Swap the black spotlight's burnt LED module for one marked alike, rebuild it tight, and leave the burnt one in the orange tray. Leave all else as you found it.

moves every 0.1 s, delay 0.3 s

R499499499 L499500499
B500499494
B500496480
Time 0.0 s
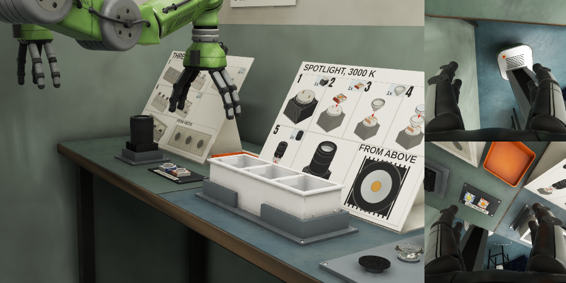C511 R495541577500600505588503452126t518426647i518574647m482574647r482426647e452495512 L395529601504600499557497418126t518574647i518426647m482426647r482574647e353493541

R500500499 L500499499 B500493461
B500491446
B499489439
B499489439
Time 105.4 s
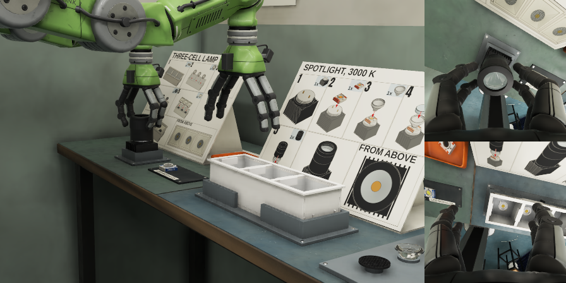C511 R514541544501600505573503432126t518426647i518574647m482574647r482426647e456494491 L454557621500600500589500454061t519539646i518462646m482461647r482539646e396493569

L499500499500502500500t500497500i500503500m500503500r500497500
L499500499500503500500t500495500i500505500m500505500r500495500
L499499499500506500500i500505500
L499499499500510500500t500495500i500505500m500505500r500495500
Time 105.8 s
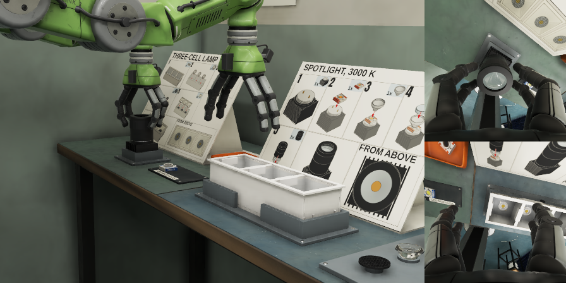C511 R514541544501600505573503432126t518426647i518574647m482574647r482426647e456494491 L454557622500600500590500456061t519539646i518462647m482461647r482539646e397493570

L499499499500520500500t500495500i500505500m500505500r500495500
L499500499500530500500t500495500i500505500m500505500r500495500
L500500499500542500500t500499500i500501500m500505500r500495500
L499500499500550500500t500494499i500509498m500509498r500492499
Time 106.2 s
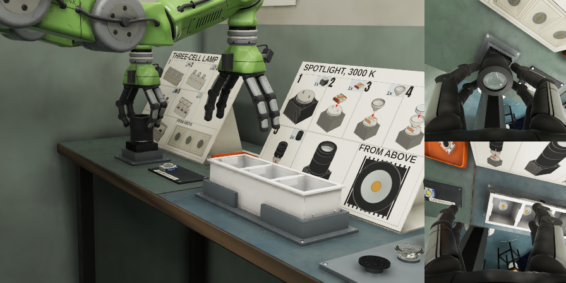C511 R514541544501600505573503432126t518426647i518574647m482574647r482426647e456494491 L454557621500600500584500446050t519533646i518467647m482467647r482533646e397493570

L499500499500554500500t500480494i500530490m500530490r500472491
L499500499500555499500t499467487i500546478m500546478r500455479
L500500499500556499500t499463483i500550473m500550473r500451473
L499499499500556500500
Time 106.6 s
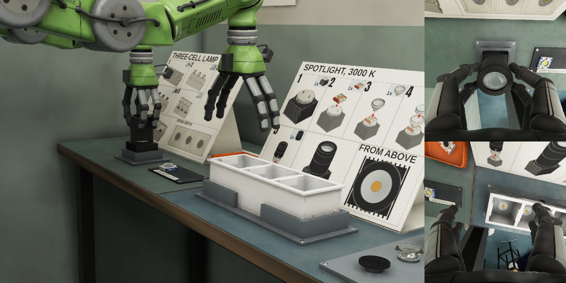C511 R514541544501600505573503432126t518426647i518574647m482574647r482426647e456494491 L454557621500600500538500407046t519531646i518469646m482469647r482530647e397495570

L499499499500555500500t499465484
L499499500500555500500r500453474
L500499499500555500500
L499499499500556500500
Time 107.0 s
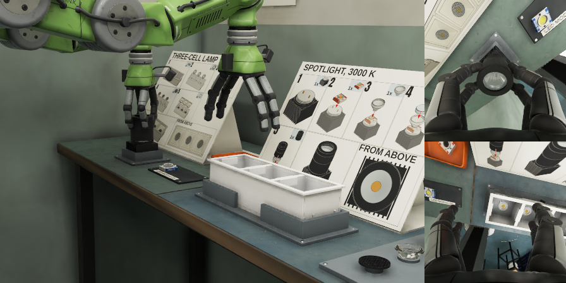C511 R514541544501600505573503432126t518426647i518574647m482574647r482426647e456494491 L454557621500600500461500408041t519528646i518471646m482471646r482528646e396498570

L499499499500556500500
L499499499500555500500
L500499499500555500500
L499499499500555500500
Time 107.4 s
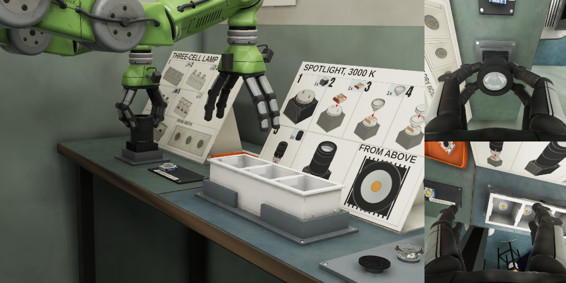C511 R514541544501600505573503432126t518426647i518574647m482574647r482426647e456494491 L454557622500600500407500462041t520528646i518471646m482471646r482528646e397501570

L499499499500555500500
L499499499500555500500
L499499499500556500500
L499499499500556500500
